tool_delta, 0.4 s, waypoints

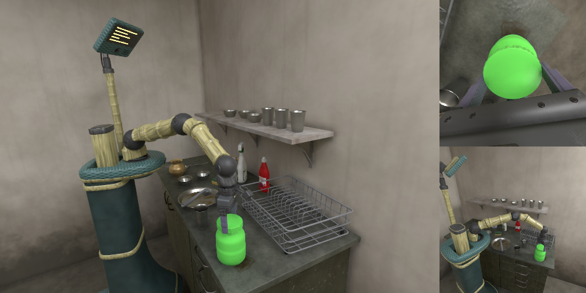R 9 500 748, 1 100 0, -36 0 -93, 96. Camera 658, -1 26 96, 100 6 0

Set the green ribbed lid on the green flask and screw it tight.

R499499529500499507490
